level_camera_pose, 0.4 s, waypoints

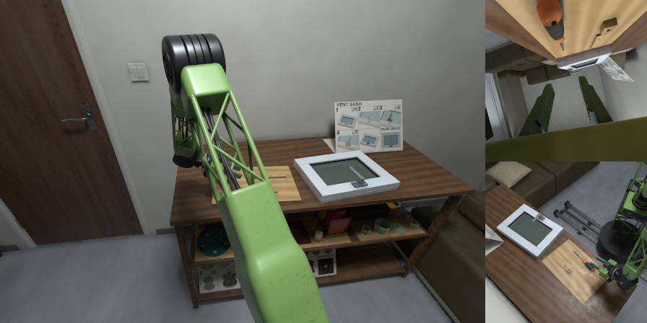R -9 606 815, 90 42 5, -5 0 100, 44. Camera 738, 0 56 83, 100 0 0
R498652454590542505495500600044

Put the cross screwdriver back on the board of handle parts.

done
